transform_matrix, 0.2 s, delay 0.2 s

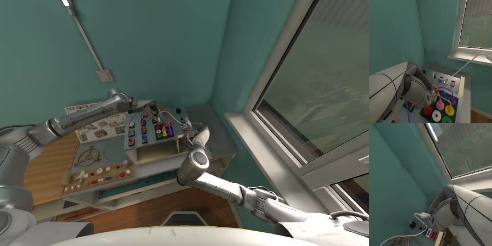R 524 -32 1167, 80 46 -39, 50 -87 1, 1, tips 17 38 134, 17 62 135, 7 48 68, -11 47 60. L 628 157 1115, -24 -43 -87, -87 50 -1, 0, tips 17 -39 134, 17 -60 135, 7 -48 68, -11 -46 60. Base. Head 0 49. Camera 133 2 1636, 66 0 -75, 0 -100 0
right matrix: 0.336 0.500 0.798 0.524 0.203 -0.866 0.457 -0.032 0.920 0.009 -0.393 1.167; gripper: 0.001; thumb: 0.017 0.038 0.134; index: 0.017 0.062 0.135; middle: 0.007 0.048 0.068; ring: -0.011 0.047 0.060
left matrix: -0.440 -0.865 -0.241 0.628 -0.753 0.501 -0.426 0.157 0.489 -0.006 -0.872 1.115; gripper: 0.000; thumb: 0.017 -0.039 0.134; index: 0.017 -0.060 0.135; middle: 0.007 -0.048 0.068; ring: -0.011 -0.046 0.060
base: 0.000 0.000 0.000
head: 0.001 0.850

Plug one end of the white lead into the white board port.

right matrix: 0.424 0.499 0.756 0.527 0.249 -0.867 0.432 -0.009 0.870 0.005 -0.492 1.115; gripper: 0.000; thumb: 0.016 0.054 0.129; index: 0.020 0.047 0.129; middle: 0.007 0.049 0.068
left matrix: -0.437 -0.865 -0.248 0.628 -0.756 0.502 -0.419 0.158 0.487 0.005 -0.873 1.115; thumb: 0.019 -0.068 0.121; index: 0.023 -0.032 0.121; ring: -0.011 -0.045 0.061
head: -0.001 0.850
